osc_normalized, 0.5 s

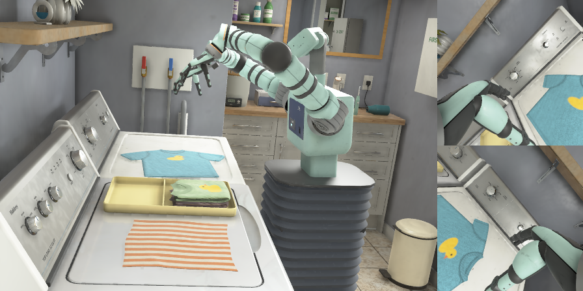R 500 -200 236, 0 0 -100, 100 0 0, 81, tips 13 -10 103, 18 89 104, 3 90 105. L 497 42 307, 0 0 -100, -100 0 0, 81, tips 13 10 103, 18 -89 104, 3 -90 105. Base. Camera 676 1701 529, -16 -95 -26, -99 15 8

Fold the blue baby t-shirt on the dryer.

[0.173, 0.037, -0.149, 0.002, 0.003, 0.014, -0.36, 0.001, 0.108, 0.006, -0.001, -0.106, 0.007, 0.000, -0.108, 0.000, 0.156, 0.102, -0.235, 0.003, 0.000, 0.014, -0.36, 0.001, -0.108, 0.006, -0.001, 0.106, 0.007, 0.000, 0.108, 0.000, 0.000, 0.000, 0.000]
